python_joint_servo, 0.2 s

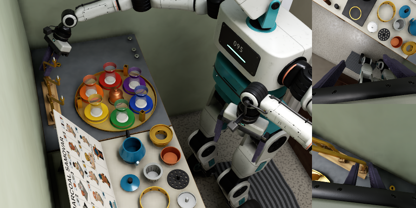R joints 77 49 -90 35 110 -46 -29, 684 -541 101, 56 6 -83, 11 -99 0, 30. L joints 105 66 -86 136 108 -98 98, 300 240 259, 0 0 -100, 43 -90 0, 128. Torso joints 386. Base. Camera 957 722 1352, -36 -53 -76, -86 51 5
right.servo_j([1.338, 0.859, -1.569, 0.607, 1.916, -0.802, -0.513])
right.gripper.move(0.030)
left.servo_j([1.841, 1.149, -1.502, 2.379, 1.877, -1.707, 1.703])
left.gripper.move(0.128)
torso.move(0.386)
base.move(0.000, 0.000, 0.000)

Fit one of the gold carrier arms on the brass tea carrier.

right.servo_j([1.339, 0.861, -1.572, 0.614, 1.910, -0.799, -0.499])
right.gripper.move(0.000)
